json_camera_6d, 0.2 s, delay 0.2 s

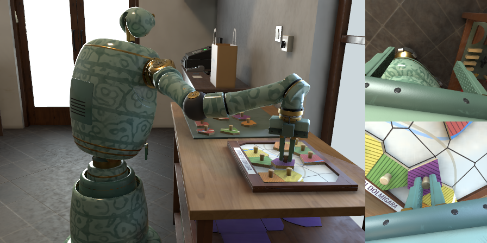R 316 108 1043, -2 96 27, 93 11 -35, 14. L -271 206 1976, -2 96 27, 100 4 -8, 110. Base. Camera 1243, 2 -96 -28
{"right": {"position": [0.316, 0.108, 1.043], "rotation": [0.364, -0.249, 0.898, 0.931, 0.113, -0.346], "gripper": 0.014}, "left": {"position": [-0.271, 0.206, 1.976], "rotation": [0.092, -0.268, 0.959, 0.996, 0.043, -0.084], "gripper": 0.110}, "base": [0.000, 0.000, 0.000]}

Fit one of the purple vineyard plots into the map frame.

{"right": {"position": [0.314, 0.119, 1.045], "rotation": [0.365, -0.250, 0.897, 0.931, 0.113, -0.347], "gripper": 0.000}, "left": {"position": [-0.271, 0.206, 1.976], "rotation": [0.092, -0.268, 0.959, 0.996, 0.043, -0.084], "gripper": 0.110}, "base": [0.000, 0.000, 0.000]}
